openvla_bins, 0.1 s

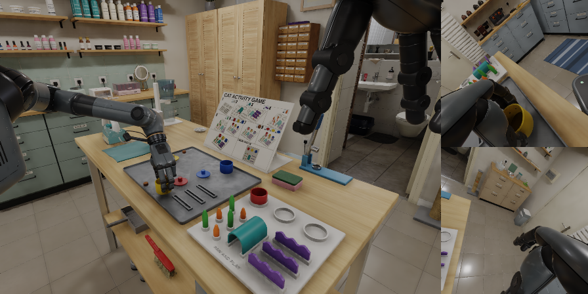R 133 -27 208, 1 93 37, 99 -6 11, 96, tips 17 -13 122, 29 106 123, 6 107 125, -18 107 121. L -197 123 798, 0 93 38, -56 -31 77, 45, tips 16 -18 123, 26 -78 124, 6 -79 124, -13 -41 61. Camera 1319, -1 -93 -38

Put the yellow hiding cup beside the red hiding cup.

128 128 128 128 128 128 255 128 128 128 128 128 128 128 128 128 128 128 128 141 123 121 127 118 124 79 128 128 128 128 128 128 128 128 128 128 128 128
